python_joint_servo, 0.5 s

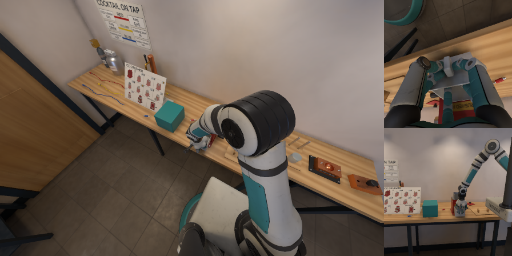R joints -58 33 120 -35 26 72, 363 366 61, 26 -5 -96, 92 30 23, 22, tips 0 -22 145, 22 -5 145, 8 16 143, -10 14 143, -9 -11 140. Torso joints 706. Base. Camera 2 225 839, 48 27 -83, 50 -87 0
arm.servo_j([-1.010, 0.582, 2.087, -0.616, 0.446, 1.265])
arm.gripper.move(0.022)
arm.move_thumb(0.000, -0.022, 0.145)
arm.move_index(0.022, -0.005, 0.145)
arm.move_middle(0.008, 0.016, 0.143)
arm.move_ring(-0.010, 0.014, 0.143)
arm.move_little(-0.009, -0.011, 0.140)
torso.move(0.706)
base.move(0.000, 0.000, 0.000)

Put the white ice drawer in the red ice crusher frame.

arm.gripper.move(0.047)
arm.move_thumb(0.000, -0.032, 0.147)
arm.move_index(0.031, -0.011, 0.147)
arm.move_middle(0.019, 0.026, 0.147)
arm.move_ring(-0.018, 0.025, 0.146)
arm.move_little(-0.033, -0.009, 0.147)
